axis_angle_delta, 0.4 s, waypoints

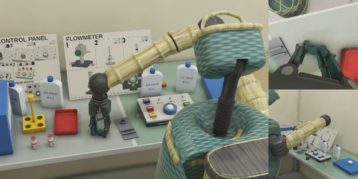R 567 225 25, 0 0 -100, 52 86 0, 40. Camera -678 508 1109, 78 -27 -57, -30 -95 4

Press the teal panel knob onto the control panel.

position: 0.0 0.0 0.0; gripper: 1.4
